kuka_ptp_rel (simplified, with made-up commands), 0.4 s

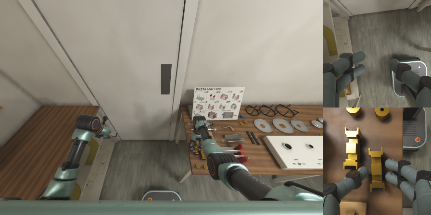R joints 26 1 47 -1 -99 -95, 432 -252 30, -44 -3 -90, -8 100 0, 25, tips 0 -22 145, 12 20 146, -12 21 146. L joints -1 24 113 24 -96 90, 458 330 197, 24 0 -97, -16 -99 -4, 36, tips 0 27 146, 12 -26 147, -12 -26 147. Torso joints 945. Base. Head 0 49. Camera 132 1 843, 65 0 -76, 0 -100 0

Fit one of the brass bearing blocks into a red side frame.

R: PTP_REL {A1 1.03, A2 0.02, A3 -3.07, A4 0.00, A5 2.13, A6 0.03}
R: GRIP(24.8)
R: SET_thumb({thumb_x 0.0, thumb_y 0.6, thumb_z 1.1})
L: PTP_REL {A1 0.07, A2 -0.09, A3 -0.06, A4 -0.08, A5 -0.05, A6 -0.06}
L: GRIP(36.4)
